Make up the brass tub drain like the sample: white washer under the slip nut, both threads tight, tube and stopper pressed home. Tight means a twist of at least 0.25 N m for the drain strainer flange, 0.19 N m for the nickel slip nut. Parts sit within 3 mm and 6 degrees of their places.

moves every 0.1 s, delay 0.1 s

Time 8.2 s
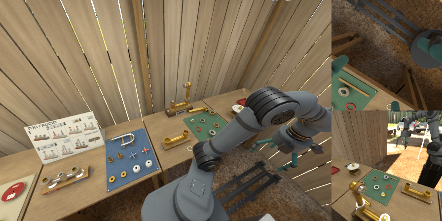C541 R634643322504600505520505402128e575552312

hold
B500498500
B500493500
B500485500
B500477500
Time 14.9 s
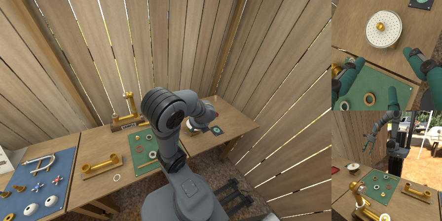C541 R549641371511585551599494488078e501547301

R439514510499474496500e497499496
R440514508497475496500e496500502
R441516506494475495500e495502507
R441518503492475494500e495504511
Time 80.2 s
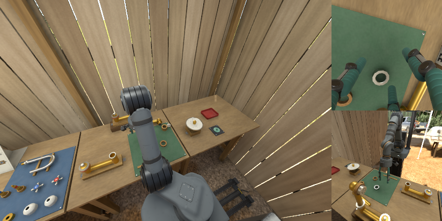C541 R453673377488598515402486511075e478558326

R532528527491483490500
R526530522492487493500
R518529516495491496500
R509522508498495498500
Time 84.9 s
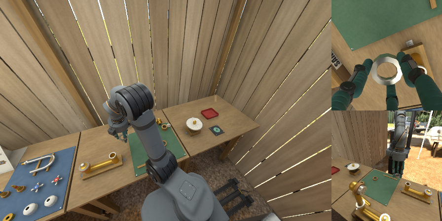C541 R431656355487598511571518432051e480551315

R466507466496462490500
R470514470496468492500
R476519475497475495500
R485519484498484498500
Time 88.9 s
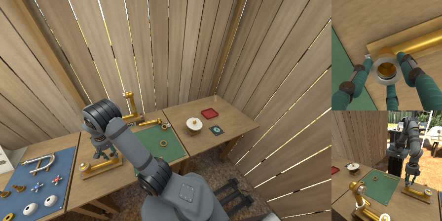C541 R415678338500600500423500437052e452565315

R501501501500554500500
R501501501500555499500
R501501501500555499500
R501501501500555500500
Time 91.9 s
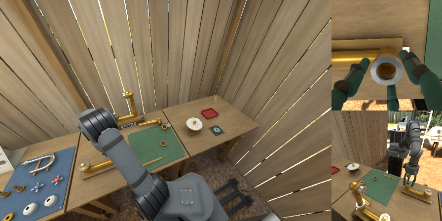C541 R415679338500600500544500590062e450569308

R501501501500448500500
R500501500500444500500
R500500500500444500500
R500500500500444500500
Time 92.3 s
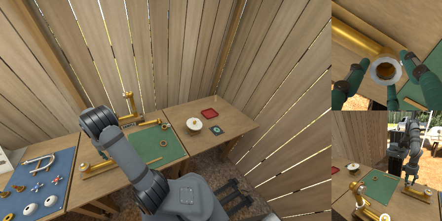C541 R415679338500600500475500597062e450568309

R500500500500445500500
R500500500500445501500
R500500500500445501500
R500500500500445500500
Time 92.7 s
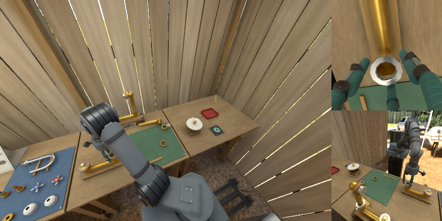C541 R415679338500600500410500544062e451567312

R500500500500444500500
R500500500500444500500
R500500500500445500500
R500500500500445500500
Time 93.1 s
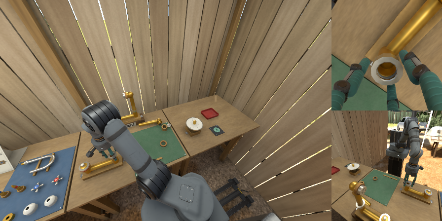C541 R415679338500600500408500461062e451566314

R500500500500444500500
R500500500500445500500
R500500500500445500500
R500500500500445500500
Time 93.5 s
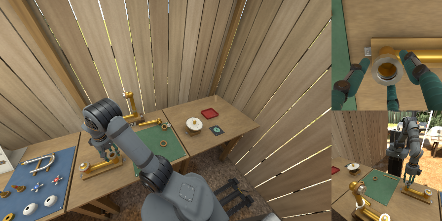C541 R415679338500600500469500405062e452565316

R500500500500444500500
R500500500500445500500
R500500500500445500500
R500500499500445500488
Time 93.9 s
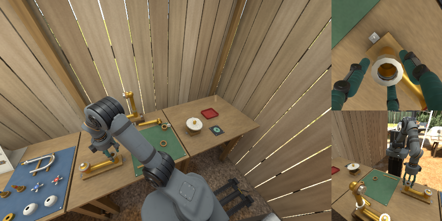C541 R415679338500600500551500414062e453565318

R500500499500459500500
R500500500500482500500
hold
hold
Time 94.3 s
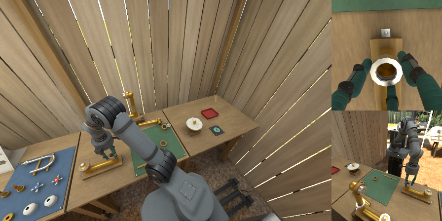C541 R415679338500600500590500457053e454566319

R501500500500516500500
R501500500499538500500e496499495
R501500500499552500500
R501500500500556499500
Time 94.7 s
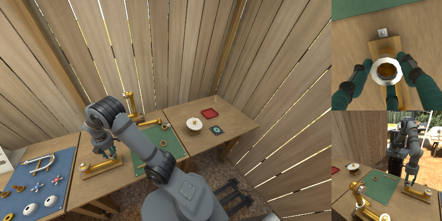C541 R415679338500600500575500434052e454565318

R501500500500556499500
R501500500500556500500
R501500500500555500500
R501500500499555500500
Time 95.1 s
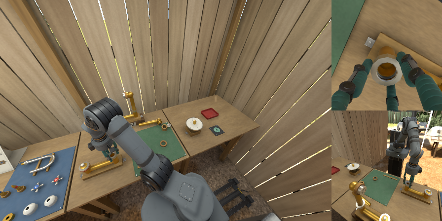C541 R415679338500600500499500400052e453565316

R501500500499556500500
R501500500500556500500
R501500500500555500500
R501500501499555500500
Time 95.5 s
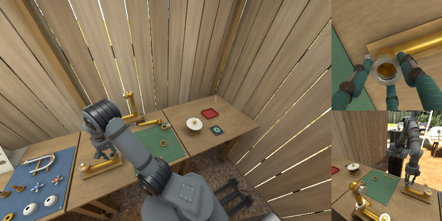C541 R415679338500600500424500435052e452565314

R501500501499556500500
R501500501500556500500
R501500501500555500500
R501500501500555500500
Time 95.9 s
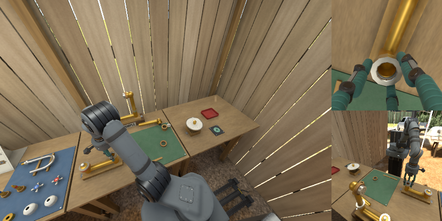C541 R415679338500600500401500515052e451566312

R501500501499556500500
R501500501499555500500
R501500501500555499500
R501500501500556499500
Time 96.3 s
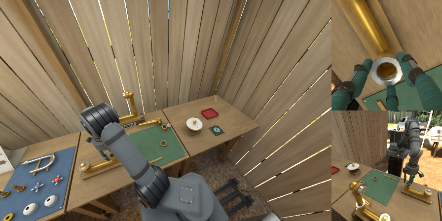C541 R415679338499600499446500584052e451567311

R501500501500556500500
R501500501500555500500
R501500501500541500500
R501500501500518500500
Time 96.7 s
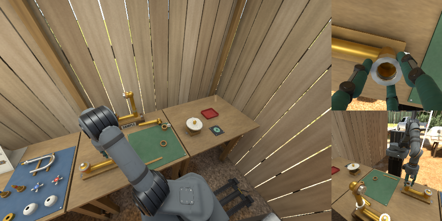C541 R415679338500600500528500596052e451568309

hold
hold
R500500500500500500500
hold
